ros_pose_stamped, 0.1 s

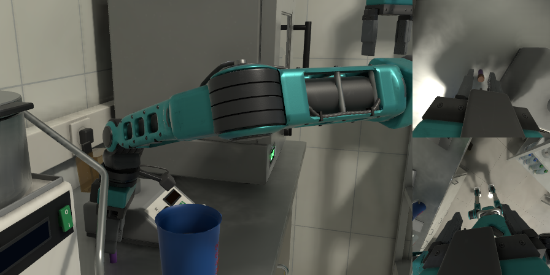R 283 22 387, 0 0 -100, 0 -100 0, 94. L 353 637 46, 9 15 -98, 87 -50 0, 34. Camera -340 798 433, 85 -45 -26, -47 -88 0
right_pose: {position: {x: 0.2827, y: 0.0222, z: 0.3865}, orientation: {x: -1.000, y: 0.001, z: 0.000, w: 0.001}}
right_gripper: {position: 0.0940}
left_pose: {position: {x: 0.3530, y: 0.6373, z: 0.0458}, orientation: {x: -0.863, y: -0.498, z: -0.078, w: 0.043}}
left_gripper: {position: 0.0343}

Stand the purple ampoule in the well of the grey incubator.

right_pose: {position: {x: 0.2828, y: 0.0223, z: 0.3865}, orientation: {x: -1.000, y: 0.001, z: 0.000, w: 0.001}}
left_pose: {position: {x: 0.3530, y: 0.6374, z: 0.0460}, orientation: {x: -0.863, y: -0.498, z: -0.078, w: 0.043}}
left_gripper: {position: 0.0123}
